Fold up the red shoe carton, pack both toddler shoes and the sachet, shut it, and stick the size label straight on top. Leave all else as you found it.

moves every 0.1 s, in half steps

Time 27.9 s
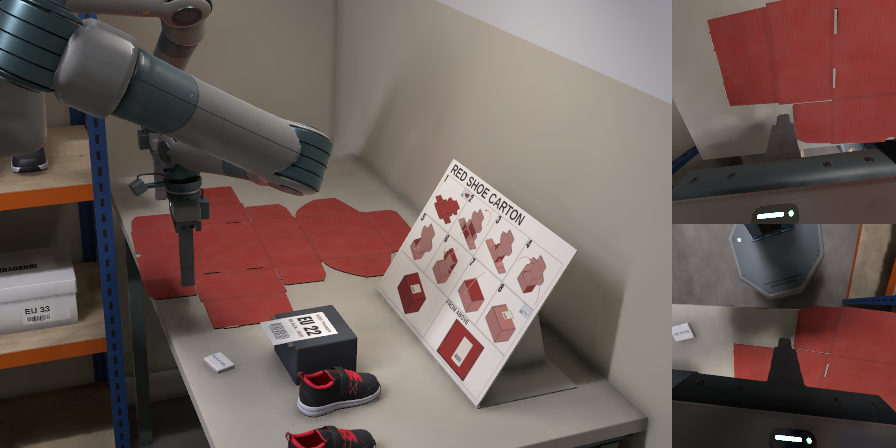C525 R436718648502600491476509597000e488629591 L405718752497600508533508406000e430587693

R496548506 L500546494
R498530502 L500528498
R498522498 L498520498
R498512498502500500500 L498512498
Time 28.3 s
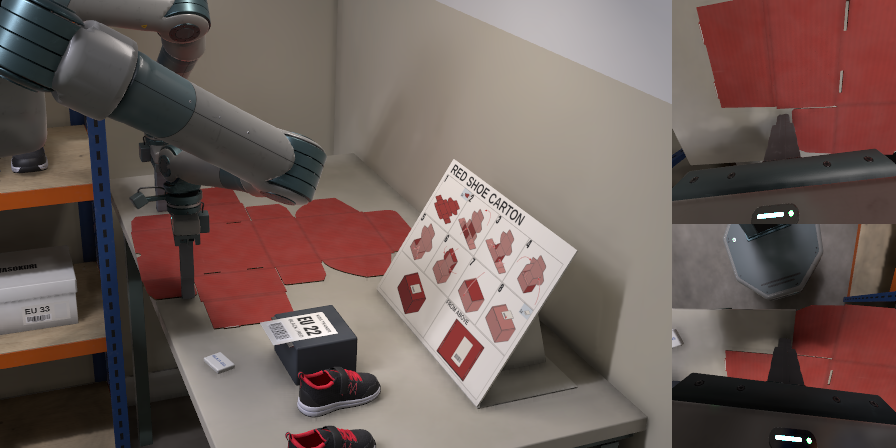C525 R436724648502600491478509597000e485633591 L405724752497600508536509407000e430594692

hold
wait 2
L498498498
R500502498 L498500498
R500504498 L498504498
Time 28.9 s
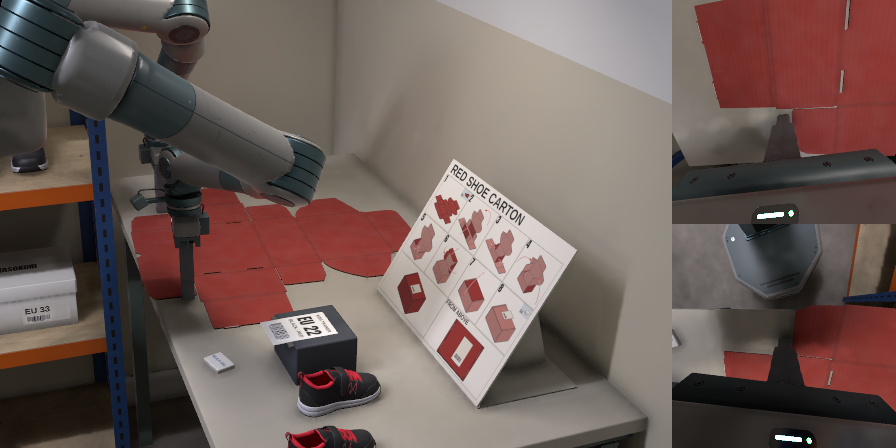C525 R436725648502600492478508597000e485633590 L405725752497600508536509407000e429595692

R500508498 L498506498
R498508498 L498508498
R498498498 L498498498
hold
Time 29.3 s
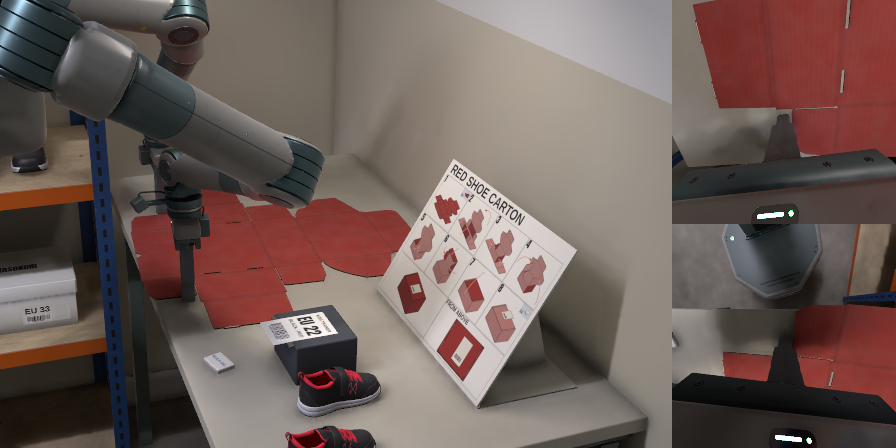C525 R436726648502600492478508597000e485634590 L405725752497600508536509407000e429596693

hold
hold
hold
hold
R498498502
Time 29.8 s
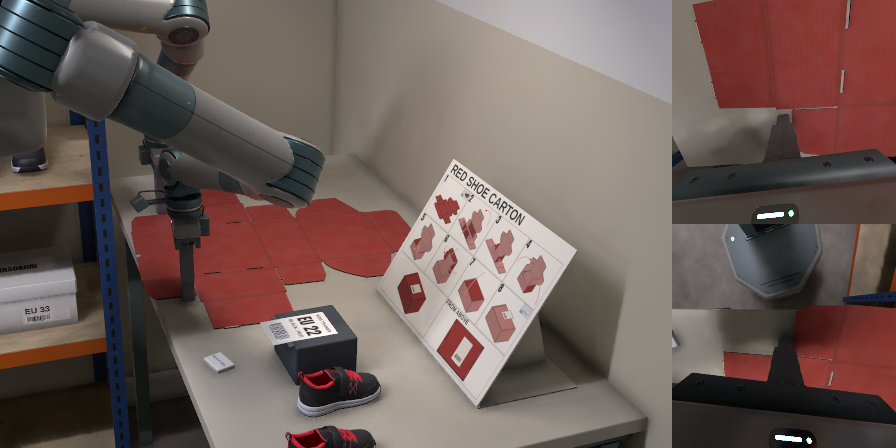C525 R436725648502600492478509597000e485634590 L405725752497600508536509407000e429596692

R498500506 L500498498
R495500510 L501498492
R495498510500500502500 L501498486
R495488508497500510500 L501488484497500508500
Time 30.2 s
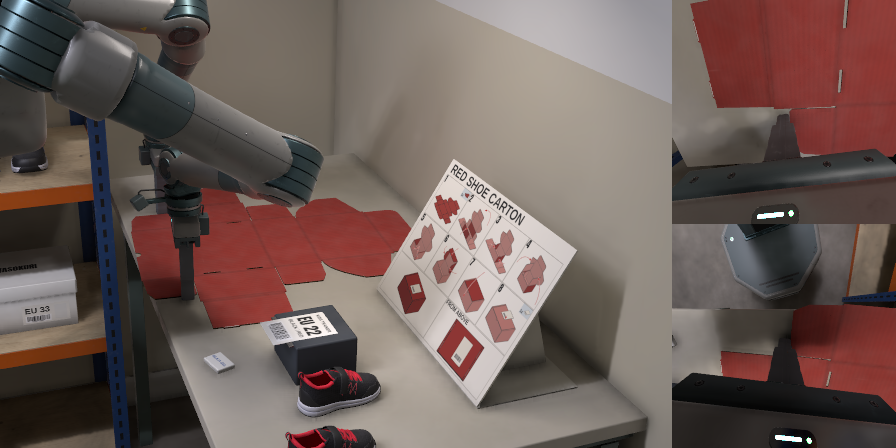C525 R436725650501600491478509597000e484634591 L405725751497600508536509407000e430596692

R498476506495500520500 L503478488493498518500
R498470506494502536500 L505472488484498533500e510528465
R497468508495504550500 L505472486475496544500e502556464
R495466514506502555500 L503470480465498544500
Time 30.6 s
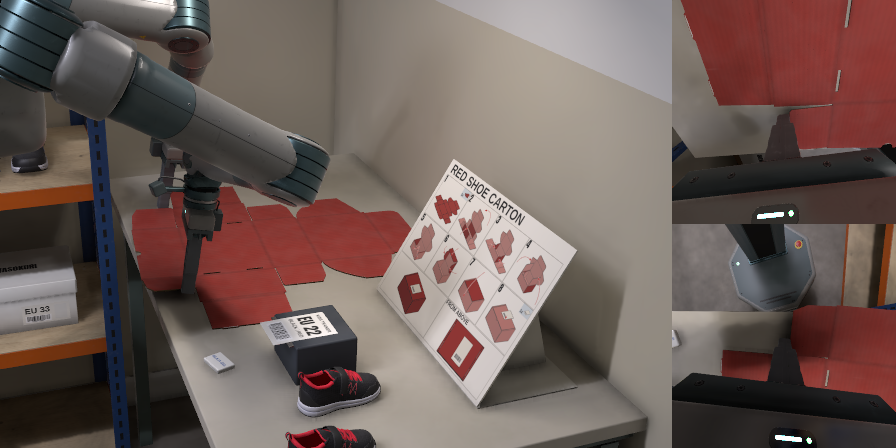C525 R436721650481597487477509597000e487633588 L406721751479598499535507407000e431598687

R495460522529498550500 L502464474452502527500
R490456529550494539500 L504458466441506506500
R488454537560492528500 L505458460437508490500
R485454543555492518500 L509458452445508484500
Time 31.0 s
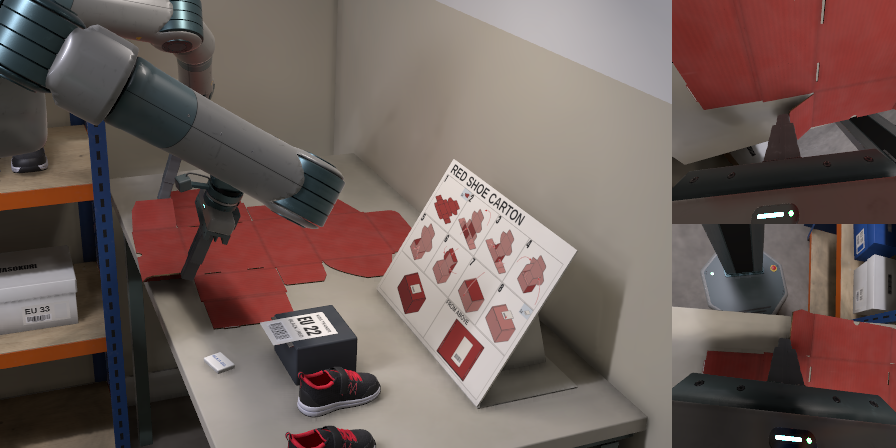C525 R435715654460591509474479594000e492634573 L407714746473592471532480407000e426601696

R483456551539494511500 L514460447461508485500
R480466561524498498500e497498518 L518470437479504485500
R477482569515504485500e487498551 L521482431495496478500
R473502576514510471500 L525500419504488466500
